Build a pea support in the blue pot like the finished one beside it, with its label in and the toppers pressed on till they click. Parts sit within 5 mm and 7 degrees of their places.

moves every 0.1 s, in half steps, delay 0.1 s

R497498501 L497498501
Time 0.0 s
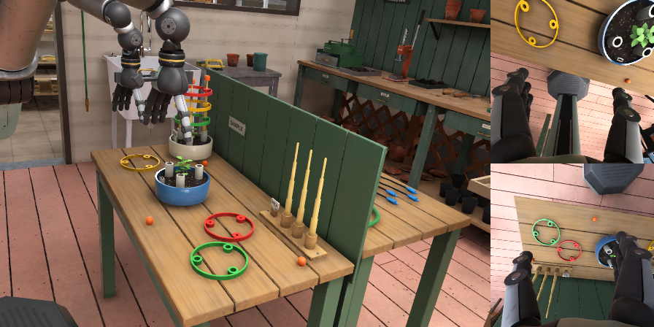C522 R462580488500600500433500575126t500425645i523574647m500574647r477574647e422494424 L415599577499600500567501426126t500576645i523426647m500426647r477426647e349508606

R497494501 L497496501
R496486500e502488504 L497486501e503490499
R496474500e503476502 L497474498e503476499
R496464500e503464502 L497464498e503464499
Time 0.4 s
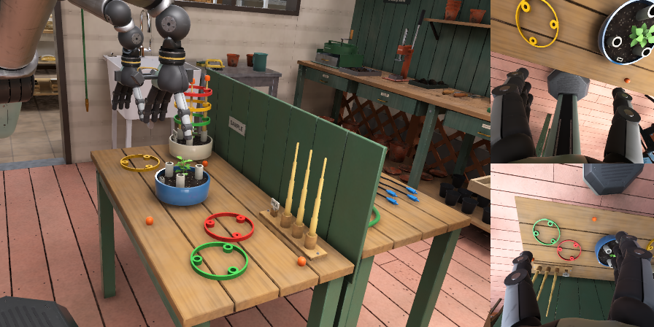C522 R462578488500600500433500575126t500425645i523574647m500574647r477574647e422493424 L415597578499600500567501426126t500576645i523426647m500426647r477426647e349507606

R497454501e502456504 L496456500e501458498
R498444499e499452506 L497444501e499454497
R497446501e497454505 L497446501e499456497
R496458500e502460504 L497458501e503462499
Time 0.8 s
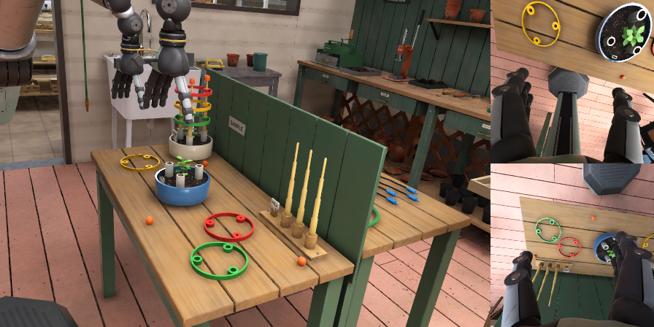C522 R462568487500600500433500575126t500425645i523574647m500574647r477574647e421484424 L415587577499600500567501426126t500576645i523426647m500426647r477426647e348498606

R497458501e502458504 L497458501e503460499
R498458499e502458504 L497460501e503460499
R497458501e502460504 L498458499e503460499
R496460500e505460503 L497460498e503462499
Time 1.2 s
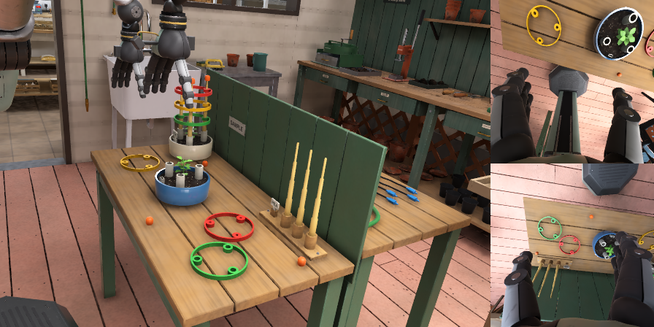C522 R462559487500600500433500575126t500425645i523574647m500574647r477574647e421475425 L415578578499600500567501426126t500576645i523426647m500426647r477426647e348489606

R496458500e505458503 L496458500e503460499
R496454500e502456504 L496456500e503460499
R497454501e502456504 L497456501e503458499
R497454501e502456504 L497456501e503458499
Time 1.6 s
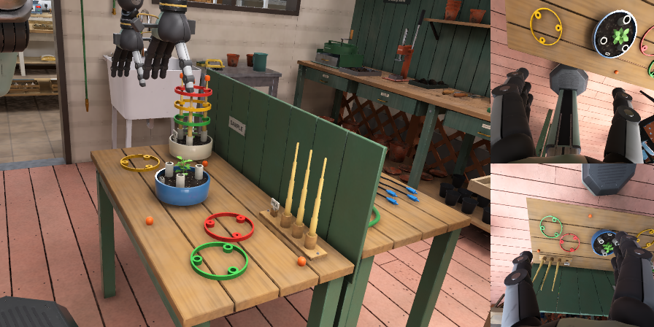C522 R462550487500600500433500575126t500425645i523574647m500574647r477574647e421466424 L415569577499600500567501426126t500576645i523426647m500426647r477426647e348480606

R497456501e502458504 L497456501e503458499
R496456500e502458504 L496456500e501460498
R496458500e502460504 L496458500e503460499
R496462500e505460503 L496462500e503462499
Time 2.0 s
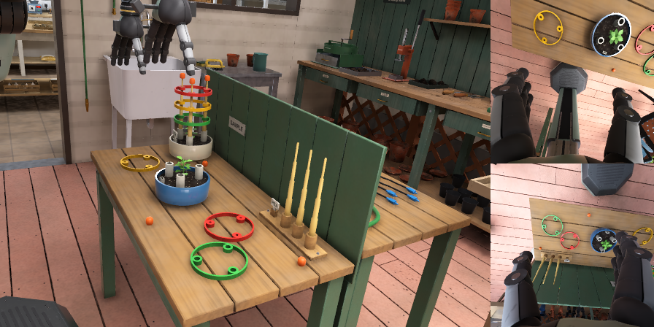C522 R462541488500600500433500575126t500425645i523574647m500574647r477574647e421457424 L415560577499600500567501426126t500576645i523426647m500426647r477426647e348470606

R497466501e508462502 L497468501e506464501
R497476501e508472502 L497478501e506476501
Re505486503
hold
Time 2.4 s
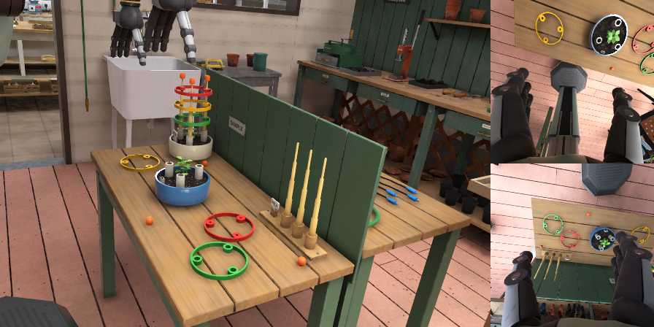C522 R462535488500600500433500575126t500425645i523574647m500574647r477574647e422449424 L415554577499600500567501426126t500576645i523426647m500426647r477426647e349463606

hold
hold
L496496500
hold
B503497494
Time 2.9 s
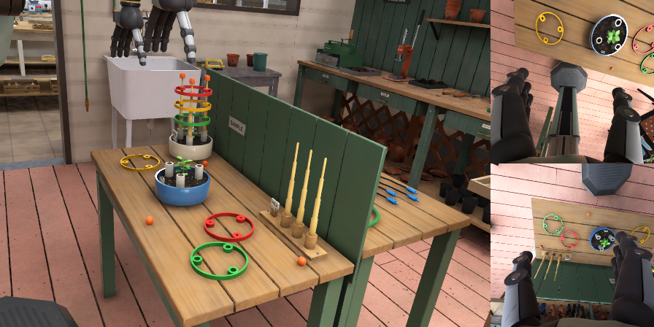C522 R462535488500600500433500575126t500425645i523574647m500574647r477574647e422449424 L415554577499600500567501426126t500576645i523426647m500426647r477426647e349463606

B507491483
L501498498 B513484470
B519477458
B523471446
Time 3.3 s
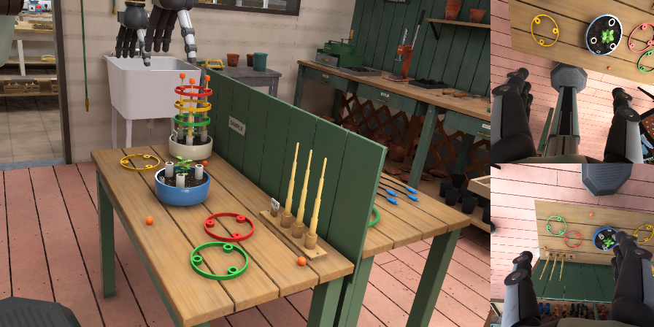C522 R465534481500600499437501578126t500425645i523574647m500574647r477574647e423448419 L422554573499600500564500423126t500576645i523426647m500426647r477426647e359463604

B526466438
B529463431
B530461427
B531459423
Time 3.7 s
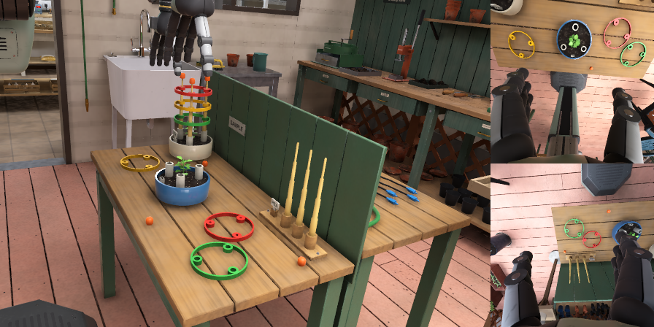C522 R478535451500600500452500588126t500425645i523574647m500574647r477574647e424449399 L452554550499600500549501413126t500576645i523426647m500426647r477426647e394463592

B530460426
B530460427
B527464433
B525468439
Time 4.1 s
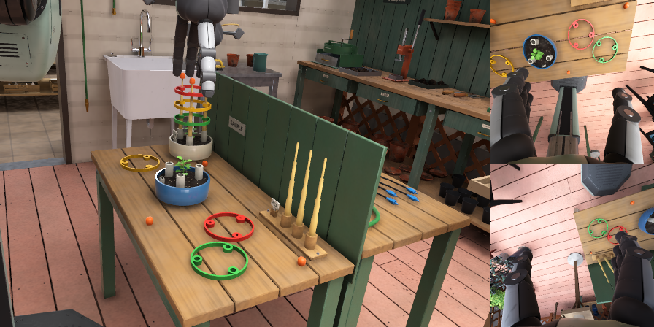C522 R485535412500600500473500596126t500425645i523574647m500574647r477574647e420449373 L482554514499600501528501404126t500576645i523426647m500426647r477426647e435463569

B521473449
B517479460
B511487474
B506493486
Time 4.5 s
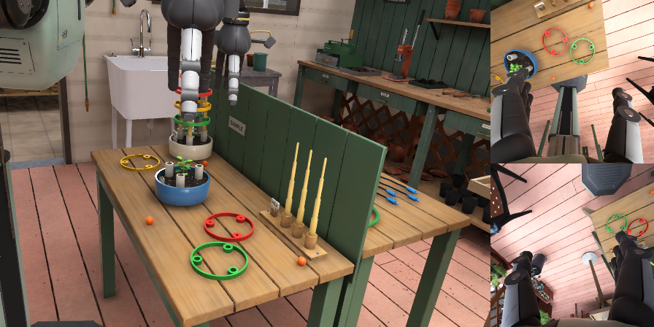C522 R484535384500600500488500599126t500425645i523574647m500574647r477574647e414449356 L497554485499600501512501401126t500576645i523426647m500426647r477426647e459462547

hold
hold
hold
hold
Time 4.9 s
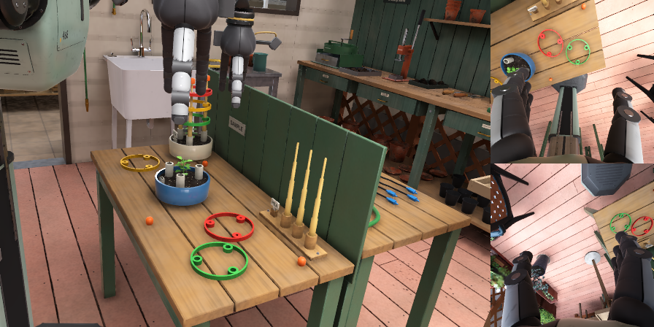C522 R483535381500600500491500600126t500425645i523574647m500574647r477574647e413448354 L499554481499600501510501400126t500576645i523426647m500426647r477426647e463462544

hold
hold
hold
hold
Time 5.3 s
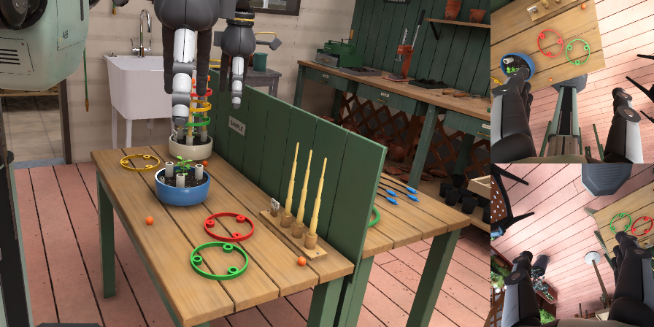C522 R484535380500600500491500600126t500425645i523574647m500574647r477574647e413449354 L499554481499600501510501400126t500576645i523426647m500426647r477426647e463463543

L497500505
R496498502 L505516515500492500500t500496500i500504500m500504500r500504500
L512534526500484500500t500493500i500507500m500507500r500507500
L517544534499478502500t500490500i500510500m500510500r500510500
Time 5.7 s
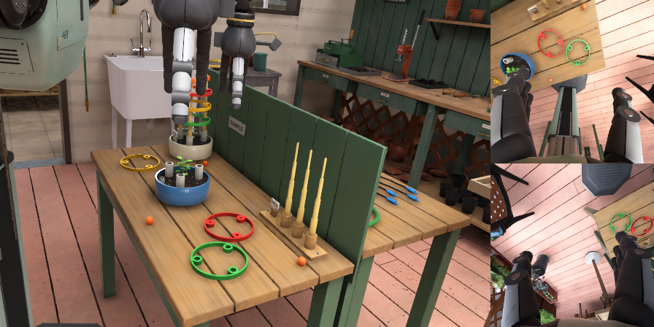C522 R483535381500600500491500600126t500425645i523574647m500574647r477574647e413448354 L499555482499600501512501401126t500575645i523427647m500427647r477427647e464464544

L518544539499472502500t500489500i500510500m500510500r500510500
L514542543499466502500t500491500i500510500m500510500r500510500
L513542545497462501500t500493500i500510500m500510500r500510500
L510542546497458501500t500494500i500511500m500511500r500511500
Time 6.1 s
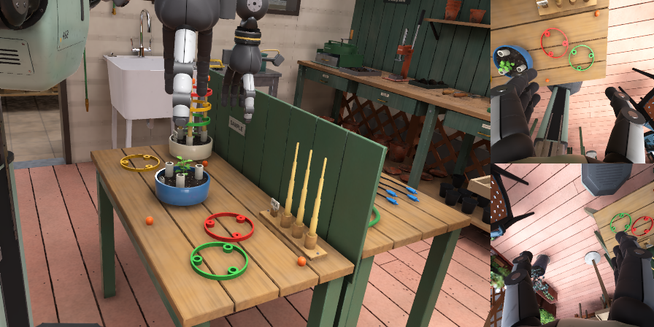C522 R484535380500600500491500600126t500425645i523574647m500574647r477574647e413449354 L503565490498600500532501405105t500563645i523440647m500440647r477440647e466470550

L508542545499456502500t500494500i500511500m500511500r500511500
L508544545497458501500t500493500i500511500m500511500r500511500
L509544543497460501500t500492499i500511500m500511500r500511500
L511546544496460502500t500491499i500511500m500511500r500511500
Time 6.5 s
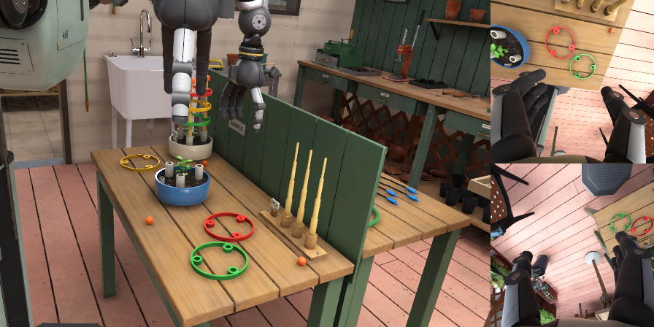C522 R483535380500600500491500600126t500425645i523574647m500574647r477574647e413449354 L506575499497600498560500420085t500556646i523453647m500453647r477453647e467478558

L513546540495462501500t500491500i500512500m500512500r500512500
L516546540496466500500t500490500i500512500m500512500r500512500
L516546540496468500500t500490500i500512500m500512500r500512500
L518544536496468500500t500490500i500507500m500507500r500507500
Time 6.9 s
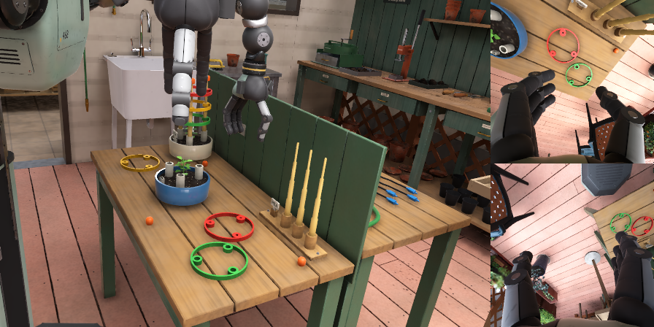C522 R483535380500600500491500600126t500425645i523574647m500574647r477574647e413449354 L509585507497600494580499440062t500547645i523467647m500467647r477467647e467487566

L521546536496468500500t500490500i500506500m500506500r500506500
L523546532496470500500t500489500i500504500m500504500r500504500e499534518
L524546533496472500500t500488500e499530513
L525546532496470500500t500498500
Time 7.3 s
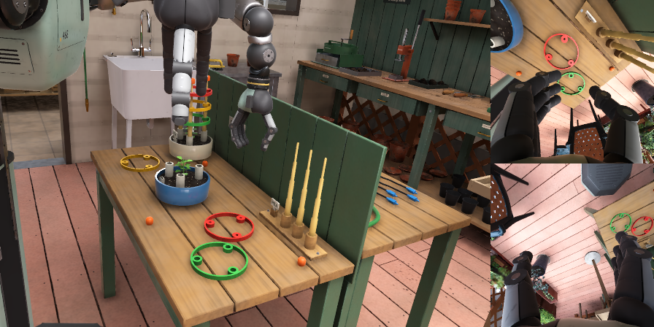C522 R483535380500600500491500600126t500425645i523574647m500574647r477574647e413449354 L514596515498600490592498460042t500535645i523475647m500475647r477475647e467495571

L525544532494470499500t500489497i500507498m500507498r500507498
L528544531494470499500t500497500i500501500m500501500r500501500
L529546529497470498500t500497500
L530546527497470498500t500490497i500504499m500504499r500504499
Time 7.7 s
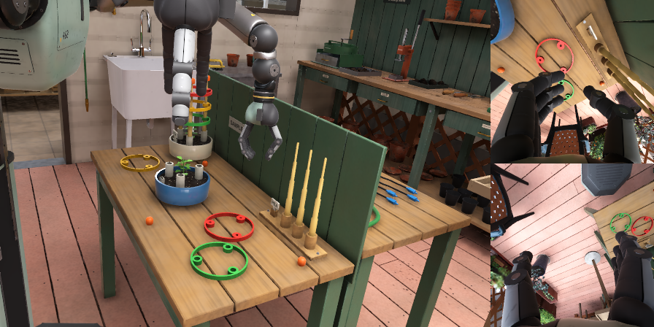C522 R483535380500600500491500600126t500425645i523574647m500574647r477574647e413449354 L520606521501599487598496482029t500526644i523480646m500480646r477480646e466502574

L530544527497470498500t500498500i500498500m500498500r500498500
L530544527497468498500i500498500m500498500r500498500
L529544525495468497500
L529548525496466500500
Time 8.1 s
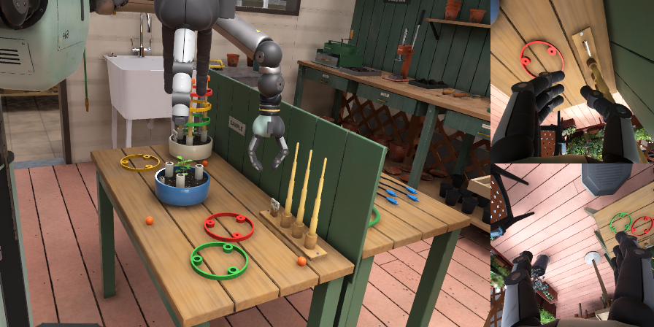C522 R483535380500600500491500600126t500425645i523574647m500574647r477574647e413449354 L527616527505599485600496505026t500523644i523479646m500479646r477479646e467510574

L531548523496464500500
L528548519497464498500
L524550519497464498500
L516542512497470498500
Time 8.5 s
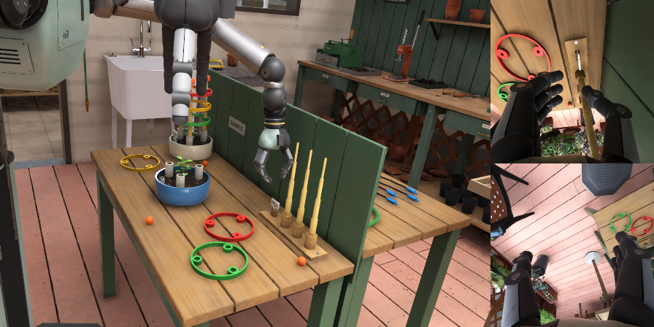C522 R483535381500600500491500600126t500425645i523574647m500574647r477574647e413449354 L534627532510598484595496531029t500524645i523477646m500477646r477477646e467520571

L508532507498476499500
L502516504499486497500
L499508502499494497500
L499502502500498500500
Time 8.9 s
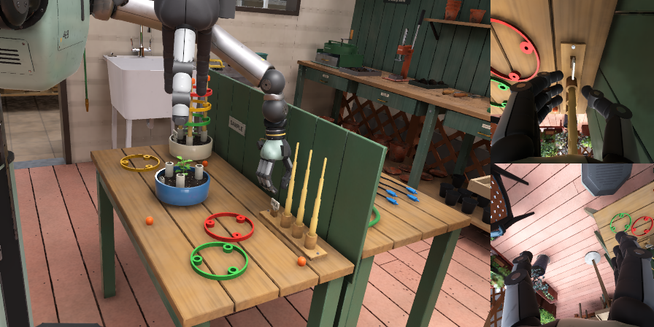C522 R483535381500600500491500600126t500425645i523574647m500574647r477574647e413449354 L537635533513598485588495548029t500524645i523477646m500477646r477477646e467526569

hold
L497498501
hold
hold
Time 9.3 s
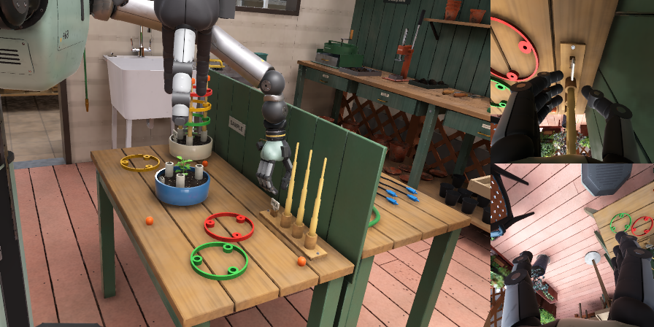C522 R483535380500600500491500600126t500425645i523574647m500574647r477574647e413449354 L537635533513598485587496549029t500524645i523477646m500477646r477477646e467526569

hold
L496496502
hold
L496496502
hold
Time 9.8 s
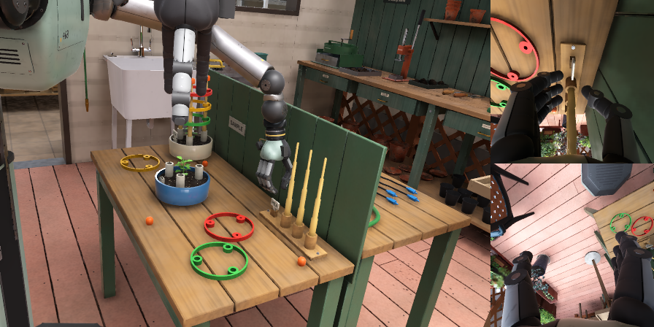C522 R483535381500600500491500600126t500425645i523574647m500574647r477574647e413449354 L537635533513598485587496548029t500524645i523477646m500477646r477477646e467526569

hold
hold
L497518505496498502500t500497500i500503500m500503500r500503500
L497538510494498506500t500498500i500501500m500501500r500501500
L498546508496498507500t500494498i500503499m500503499r500503499
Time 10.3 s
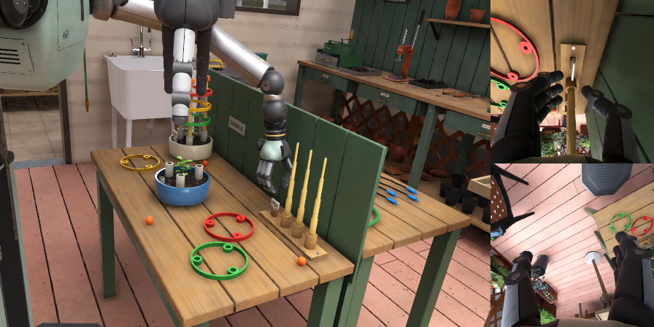C522 R483535380500600500491500600126t500425645i523574647m500574647r477574647e413449354 L537636534513598484587497549028t500524645i523478646m500478646r477478646e467527569

L500540504t500498500i500502500m500502500r500502500
L499536502t500496500i500504500m500504500r500504500
L497528501
L497516501t500499500i500501500m500501500r500501500
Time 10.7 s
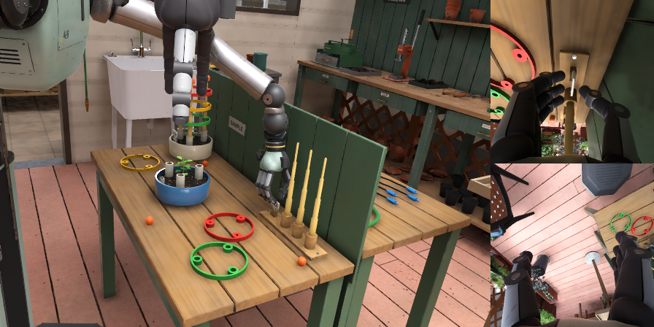C522 R484535380500600500491500600126t500425645i523574647m500574647r477574647e413449354 L536646535509598483587500550021t500520644i523481646m500481646r477481646e468533563

Lt500493498i500503499m500503499r500503499
Lt500499501i500502501m500502501r500502501
Lt500498500i500501500m500501500r500501500
L497498501t500502502i500499501m500499501r500499501
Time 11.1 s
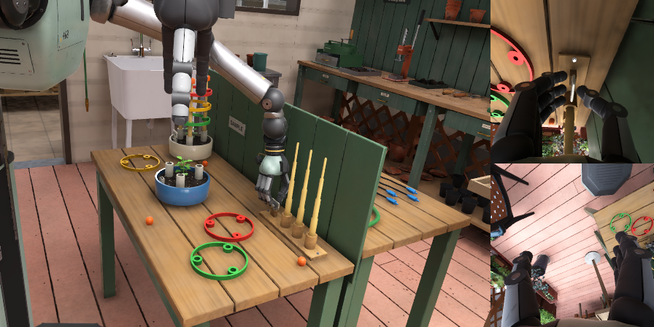C522 R483535381500600500491500600126t500425645i523574647m500574647r477574647e413449354 L536648535510598483587500550014t500516644i523484646m500484646r477484646e468535562

Lt500498501i500503500m500503500r500503500
Lt500496500i500505500m500505500r500505500
Lt500495500
Lt500495500i500505500m500505500r500505500
Lt500495500i500505500m500505500r500505500
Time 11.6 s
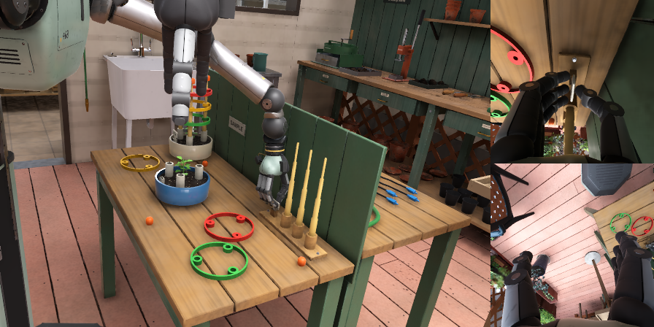C522 R483535380500600500491500600126t500425645i523574647m500574647r477574647e413449354 L537648535510598483587500550007t500513645i523488646m500488646r477488646e468535562

Lt500495500i500505500m500505500r500505500
Lt500495500i500505500m500505500r500505500
Lt500498499i500501500m500501500r500501500
Lt500492496i500503498m500504498r500503498
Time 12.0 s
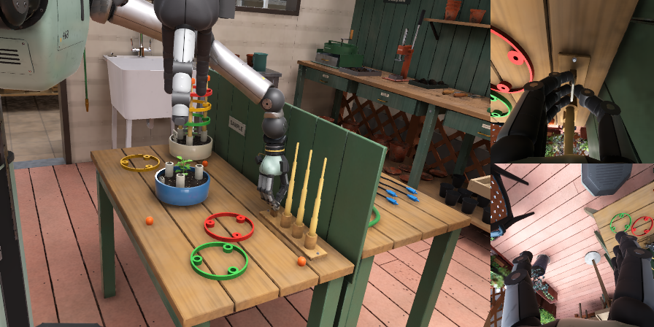C522 R483535380500600500491500600126t500425645i523574647m500574647r477574647e413449354 L536648535510598483587500550001t500510646i523492647m500492647r477492647e468535562

Lt500487493i500506497m500506497r500506497
Lt500485492i500507496m500508496r500507496
Li500508497r500508497
hold
Lm500508497r500507497
hold
L497494501
L497478501
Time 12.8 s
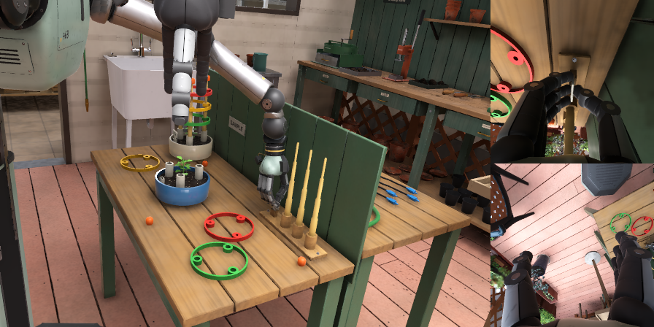C522 R483535380500600500491500600126t500425645i523574647m500574647r477574647e413449354 L536648535510598483587500550000t500509644i523493646m500492647r477493646e468535562

L497462501
L495458501497500501500
L485464502493498503500
L460476501489496507500t500488495i500506497m500507497r500506498
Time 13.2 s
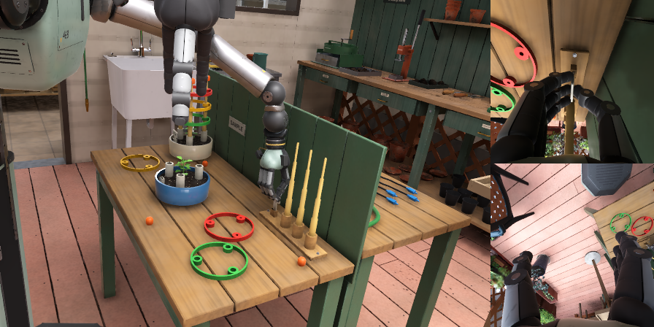C522 R483535380500600500491500600126t500425645i523574647m500574647r477574647e413449354 L536642535510598482587501550000t500509644i523493647m500492647r477493646e467531566

L437486500486496508500t500491496i500505498m500506498r500505499e475488557
L414490500483496509500
L398492499483496509500t500490495m500506497r500505497
L392492498483496509500m500507497
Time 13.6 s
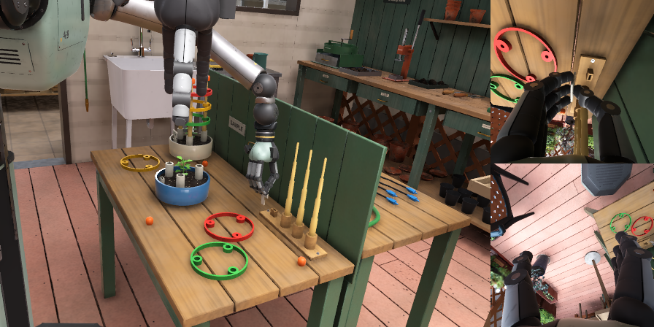C522 R484535380500600500491500600126t500425645i523574647m500574647r477574647e413449353 L524638534505596473585510552000t500509645i523492647m500492647r477492647e461528579

L393490496485494510500t500488495i500507497r500506497
L393490496486494508500t500487494m500508497
L393490496487494506500t500486493i500508496m500508496r500507497e436496560
L392488498487494506500
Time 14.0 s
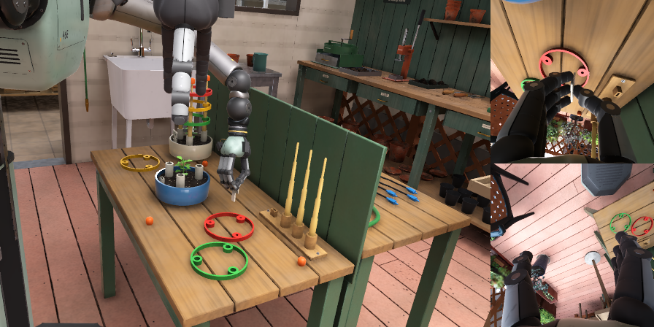C522 R483535381500600500491500600126t500425645i523574647m500574647r477574647e413449354 L501636533501593463582521554000t500509644i523492647m500492647r477493646e447529595

L391484500487494506500
L392482501488494504500
L395478504492494502500t500489495i500506497m500507497r500506498
L398472511496492500500t500491496i500505498r500505498
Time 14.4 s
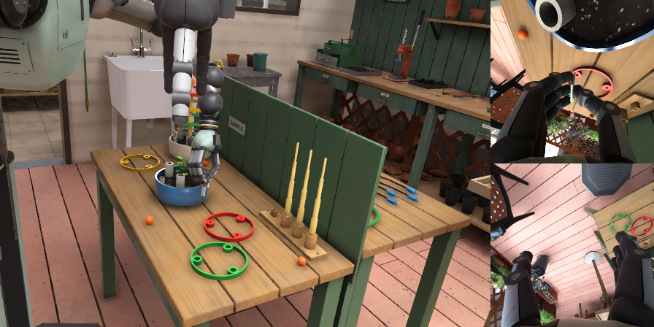C522 R483535381500600500491500600126t500425645i523574647m500574647r477574647e413449354 L478633533500589455578528556000t500508644i523493646m500492646r477492646e431527607

L400466519501494498500
L414464539514500492500m500506498
L423464559524506487500i500506498
L433478565532514486500
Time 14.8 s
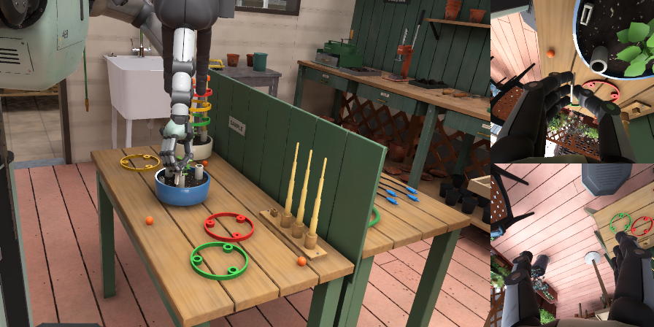C522 R483535381500600500491500600126t500425645i523574647m500574647r477574647e413449354 L457626538504590457577524559000t500509644i523492646m500492646r477492646e412522616

L444496558532518489500t500490496m500507497
L462506540527516490500t500489495i500507497m500508497r500506498
L478510522517512494500t500490496m500507497
L490508508511508497500t500491496i500506497r500505498
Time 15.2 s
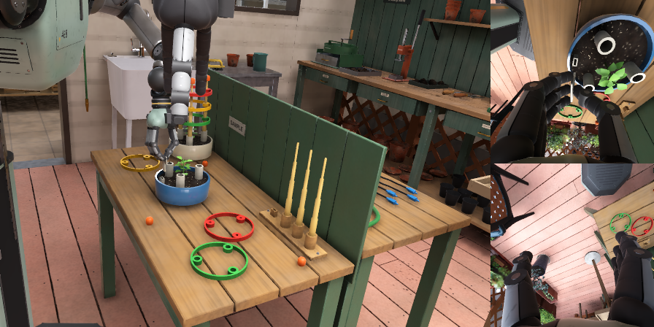C522 R483535381500600500491500600126t500425645i523574647m500574647r477574647e414448354 L445624550510597477584504553000t500509645i523492647m500492647r477492646e400518619

L495504501
L496502500
hold
hold
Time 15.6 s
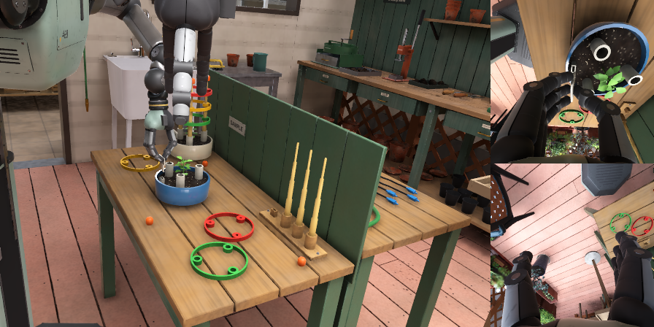C522 R484535381500600500491500600126t500425645i523574647m500574647r477574647e414448354 L444625551510598481586501550000t500509645i523492646m500492647r477492646e400518619

hold
hold
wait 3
L499500497
hold
